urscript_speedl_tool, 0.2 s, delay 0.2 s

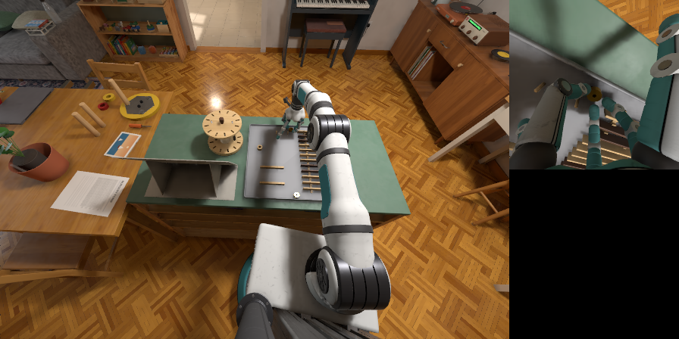R 210 784 744, 0 100 0, 89 0 -46, 27, tips 0 -22 146, 113 -36 129, 13 17 147, -12 17 147, -113 -36 129. Base. Camera 815, 0 86 51, 100 0 0

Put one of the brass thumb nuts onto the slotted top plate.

speedl(in_tool([0.001, -0.003, -0.012, 0.00, 0.00, 0.00]), a=5)
rq_move(198)
set_thumb([0.000, 0.000, 0.000])
set_index([0.000, 0.000, 0.000])
set_middle([0.000, 0.000, 0.000])
set_ring([0.000, 0.000, 0.000])
set_little([0.000, 0.000, 0.000])
set_base([0.000, 0.000, 0.00])
